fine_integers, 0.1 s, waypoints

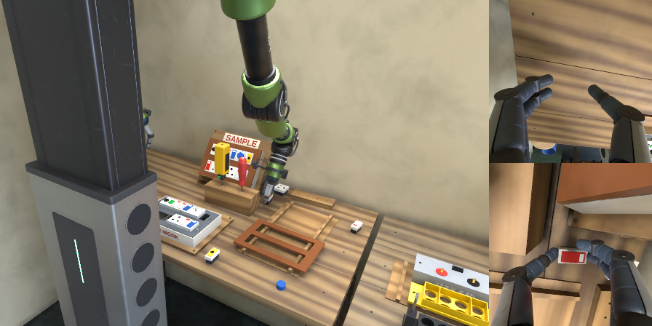R 513 -102 30, 8 25 -97, 95 28 15, 32, tips 0 -25 144, 12 17 144, -12 30 147. L 471 470 123, 0 0 -100, 9 -100 0, 53, tips 0 36 146, 12 -34 146, -12 -35 147. Base. Camera -527 -574 676, 80 44 -41, 49 -87 3
51259,-10205,2970,-17939,-24466,-3820,3156,0,-2496,14430,1151,1728,14388,-1152,3012,14695,47093,47018,12258,31376,1409,-2,5331,0,3583,14569,1151,-3401,14627,-1152,-3515,14686,0,0,0

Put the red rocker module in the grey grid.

51354,-10196,3481,-17972,-24543,-3867,1656,0,-1417,14132,1151,1597,14355,-1151,1304,14292,47094,47019,12261,31350,1282,-17,5381,0,3600,14577,1151,-3434,14632,-1152,-3554,14680,19,-2,-1
